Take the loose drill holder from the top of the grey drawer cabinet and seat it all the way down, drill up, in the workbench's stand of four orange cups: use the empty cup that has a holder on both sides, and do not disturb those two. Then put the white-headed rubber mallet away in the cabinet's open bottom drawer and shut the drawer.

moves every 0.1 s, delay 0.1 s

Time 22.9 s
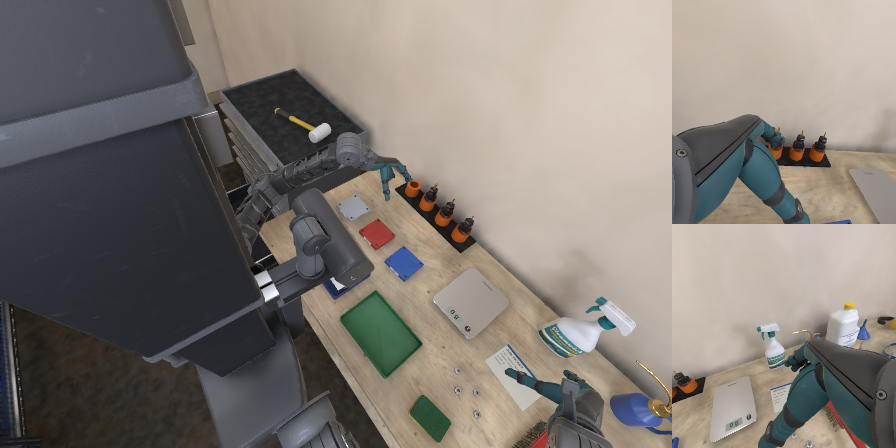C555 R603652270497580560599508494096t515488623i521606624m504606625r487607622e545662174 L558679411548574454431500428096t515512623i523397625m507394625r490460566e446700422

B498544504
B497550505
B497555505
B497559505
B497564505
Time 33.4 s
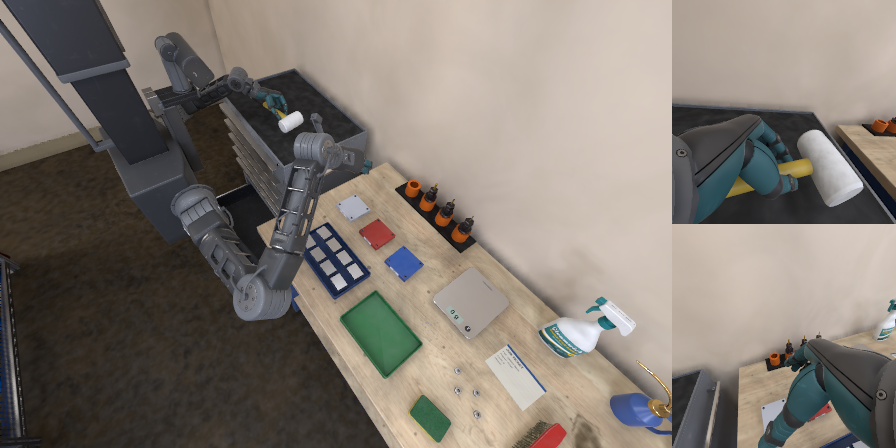C555 R514652411491580559600508503096t515488623i521606624m504606625r487607622e465662310 L447701534544574449424500435014t516474625i522442625m507446625r489456556e326708544

L459499499500506500500
L464499499499505500500t502460482r500501499e453461491
L470499498499505500500e463468490
L475499498500505500500e477499488
L477499498500504500500
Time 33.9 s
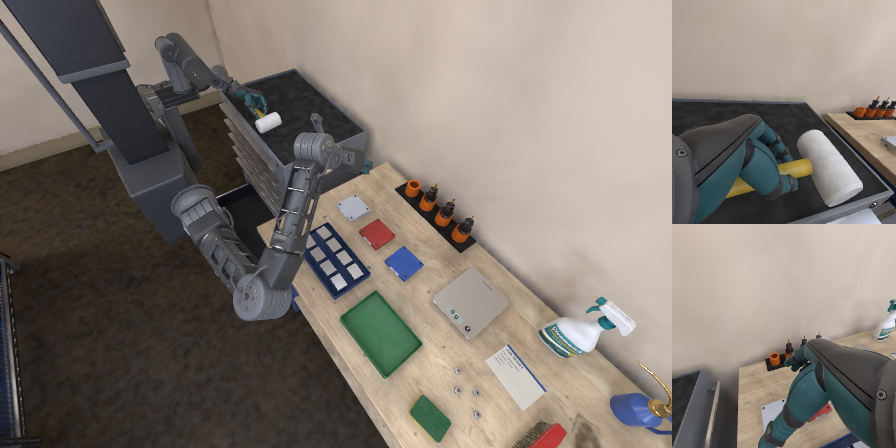C555 R514652411491580559600508503096t515488623i521606624m504606625r487607622e465662310 L426701532538574445418500443014t516474625i522442625m507446625r489457556e300693540

L477499499499504500500
L472499499499504500500
L461499499500506500500
L450500498500507500500
L445501497499509500500
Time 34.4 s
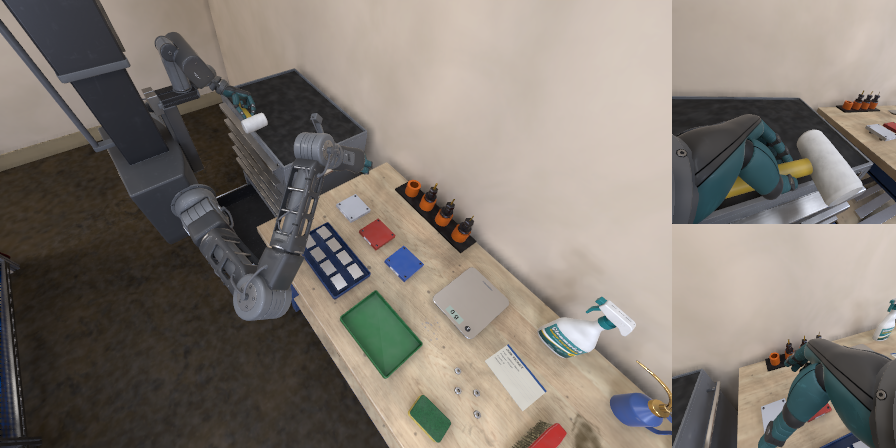C555 R514652411491580559600508503096t515488623i521606624m504606625r487607622e465662310 L411701531534574442414501450014t516474625i522442625m507446625r489457556e295709530

L444501497499509501500
L444499498500509501500
L445501498500509500500
L446505497499509500500t501460482m498511494e493517472
L451514497499508501500
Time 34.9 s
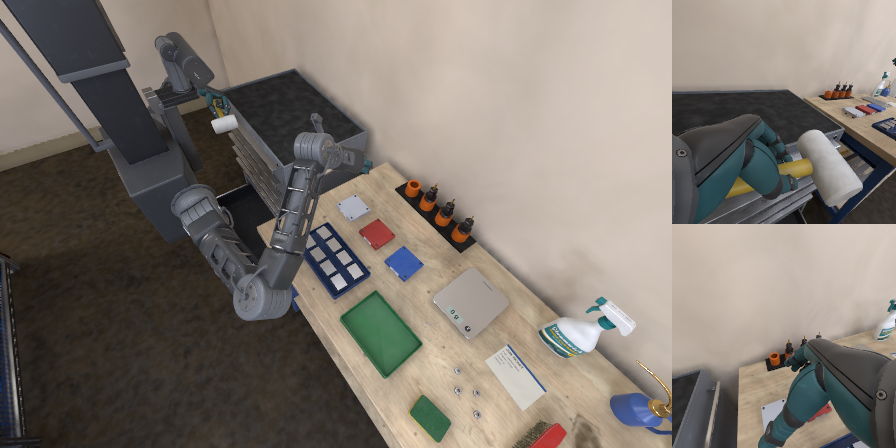C555 R514652411491580559600508503096t515488623i521606624m504606625r487607622e465662310 L382702529526575439407501462014t516474625i522442625m507446625r489457556e291726513

L465528498499506501500e491513468
L480542500e491512466
L492549500499502500500e494511467
L497551500
L500551501
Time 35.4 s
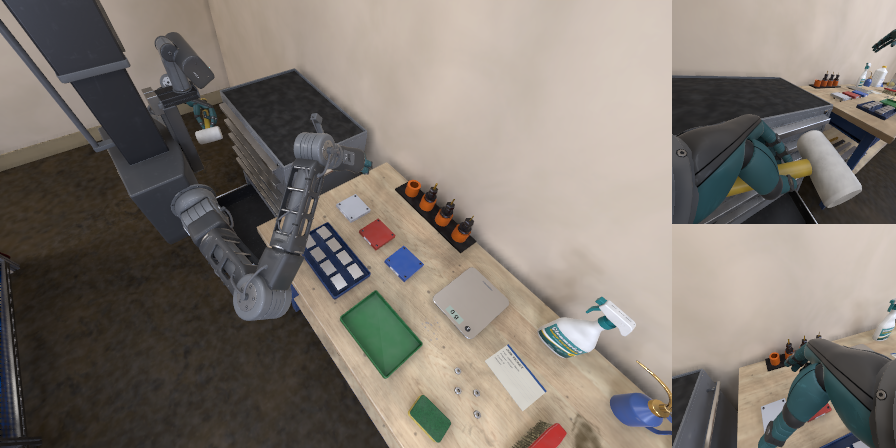C555 R514652411491580559600508503096t515488623i521606624m504606625r487607622e465662310 L366718528521574436405501470014t515473625i522442625m505446625r489457556e286733496

L500551501500500501500
L500550501
L500550500
L500549500
L499546500
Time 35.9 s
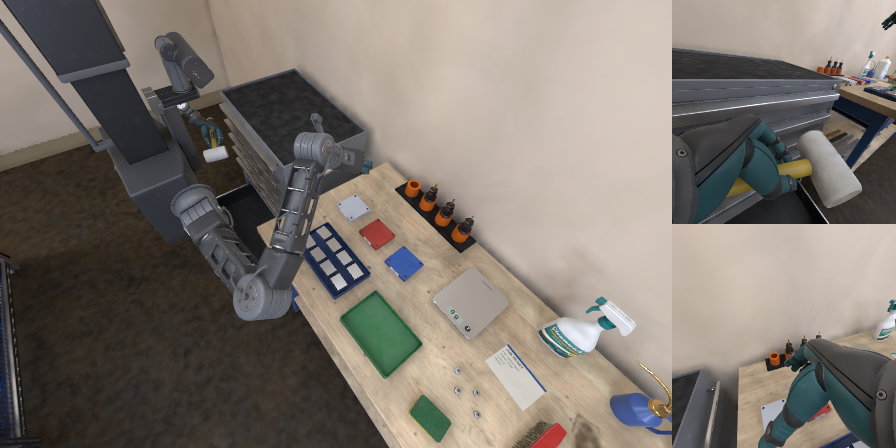C555 R514652411491580559600508503096t515488623i521606624m504606625r487607622e465662310 L366745528520574436404500471014t515473625i522442625m505446625r489457556e287738483

L499536501
L499525501t502459482m501511495
L500512501
hold
hold
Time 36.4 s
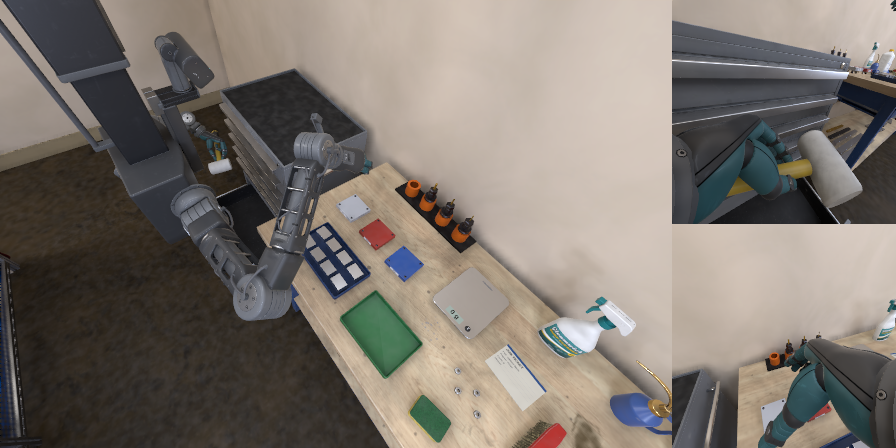C555 R514652411491580559600508503096t515488623i521606624m504606625r487607622e465662310 L366762528520574436404500471014t515474625i522442625m507446625r489457556e289740477

hold
hold
L500499501
R500503500e500503500 L500502501e499503502
R500508500e500508500 L500506501e499508502
R500514500e500513500 L500512501e500514502
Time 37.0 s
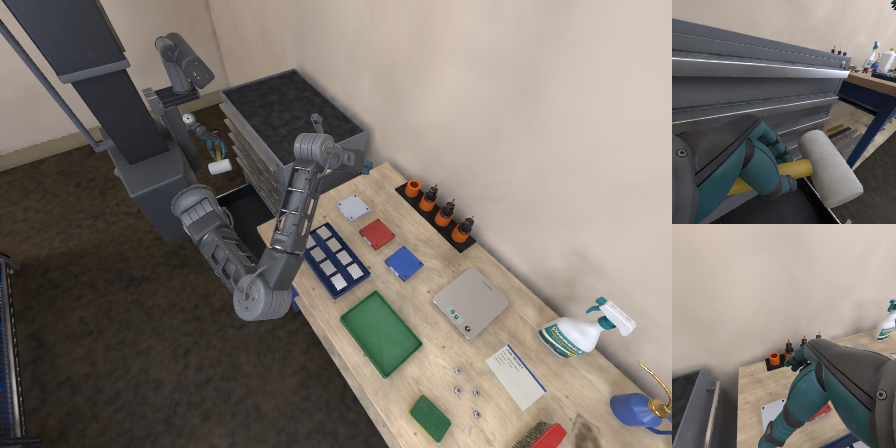C555 R514653411491580559600508503096t515488623i521606624m504606625r487607622e465662310 L366763528520574436404500470014t515474625i522442625m508446625r489457556e289740478

R500518500e500517500 L500516500e500518501
R500522500e500522500 L500521500e500521501
R500526500e501527500 L500525500e500523500
R500528500e502529500 L500527501e501524500
R500525501e501526500 L500524501e501523500
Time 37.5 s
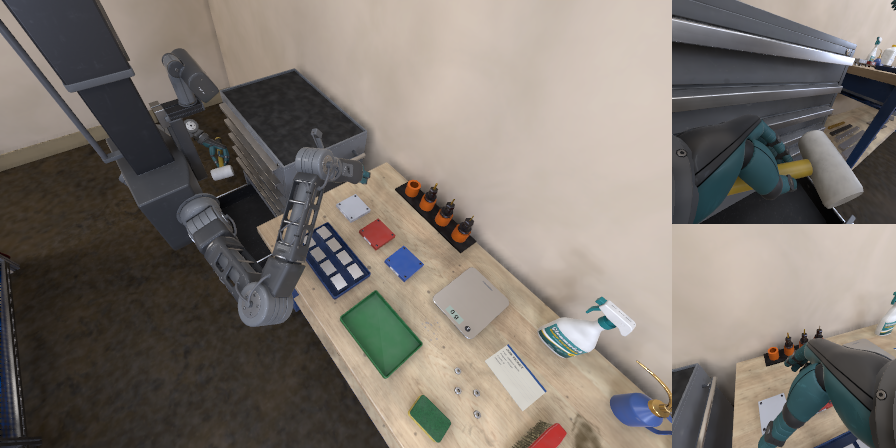C555 R514665411491580559600508503096t515488623i521606624m504606625r487607622e466672310 L366774528520574436404500470014t515474625i522442625m508446625r489457556e288750478

R500522501e500522500 L500521501e500522501
R500521500e500521500 L500520501e500522501
R500523500e500522500 L499521501e500522501
R500523500e500523500 L499521501e500522501
R500523500e500523500 L500522500e500522501
